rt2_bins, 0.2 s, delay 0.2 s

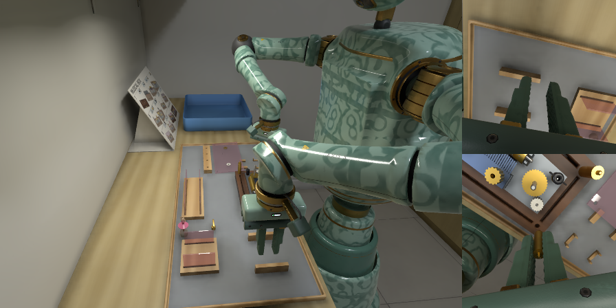R 301 -100 86, 0 0 -100, 77 -64 0, 11. L 397 327 135, -1 1 -100, 100 -1 -1, 20. Base. Camera 528 704 570, -11 -86 -49, -99 11 3

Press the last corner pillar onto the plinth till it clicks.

0 127 128 126 128 128 128 255 128 128 128 128 128 128 209 128 128 128
